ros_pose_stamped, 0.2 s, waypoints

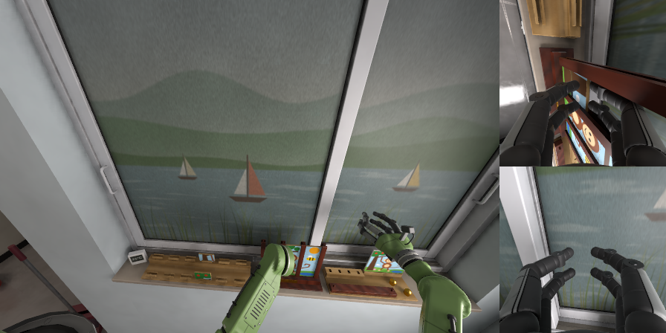R 702 -275 1264, 94 33 0, 33 -94 0, 25, tips 19 -21 146, 18 20 146, -18 20 146, -18 -20 147. L 584 60 1047, 54 11 -84, 82 17 55, 14, tips 19 17 148, 18 -13 147, -18 -12 147, -18 17 149. Base. Camera 123 25 1724, 86 25 -45, 28 -96 0
right_pose: {position: {x: 0.7021, y: -0.2753, z: 1.2641}, orientation: {x: -0.698, y: -0.118, z: -0.697, w: 0.118}}
right_gripper: {position: 0.0247}
right_thumb: {thumb_x: 0.0186, thumb_y: -0.0206, thumb_z: 0.1461}
right_index: {index_x: 0.0184, index_y: 0.0201, index_z: 0.1461}
right_middle: {middle_x: -0.0184, middle_y: 0.0199, middle_z: 0.1462}
right_ring: {ring_x: -0.0184, ring_y: -0.0202, ring_z: 0.1465}
left_pose: {position: {x: 0.5836, y: 0.0600, z: 1.0471}, orientation: {x: 0.605, y: 0.743, z: 0.221, w: 0.182}}
left_gripper: {position: 0.0142}
left_thumb: {thumb_x: 0.0186, thumb_y: 0.0174, thumb_z: 0.1476}
left_index: {index_x: 0.0184, index_y: -0.0128, index_z: 0.1470}
left_middle: {middle_x: -0.0184, middle_y: -0.0125, middle_z: 0.1466}
left_ring: {ring_x: -0.0184, ring_y: 0.0171, ring_z: 0.1491}
base: {forward: 0.0000, left: 0.0000, turn_left: 0.000}

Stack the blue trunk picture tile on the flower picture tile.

right_pose: {position: {x: 0.7013, y: -0.2751, z: 1.2644}, orientation: {x: -0.699, y: -0.114, z: -0.697, w: 0.115}}
right_gripper: {position: 0.0245}
right_thumb: {thumb_x: 0.0186, thumb_y: -0.0207, thumb_z: 0.1461}
right_index: {index_x: 0.0184, index_y: 0.0202, index_z: 0.1461}
right_middle: {middle_x: -0.0184, middle_y: 0.0200, middle_z: 0.1462}
right_ring: {ring_x: -0.0184, ring_y: -0.0203, ring_z: 0.1465}
left_pose: {position: {x: 0.5520, y: 0.0611, z: 1.0571}, orientation: {x: 0.606, y: 0.743, z: 0.221, w: 0.178}}
left_gripper: {position: 0.0336}
left_thumb: {thumb_x: 0.0186, thumb_y: 0.0274, thumb_z: 0.1466}
left_index: {index_x: 0.0184, index_y: -0.0234, index_z: 0.1470}
left_middle: {middle_x: -0.0184, middle_y: -0.0231, middle_z: 0.1466}
left_ring: {ring_x: -0.0184, ring_y: 0.0261, ring_z: 0.1461}
base: {forward: -0.0001, left: 0.0000, turn_left: 0.000}
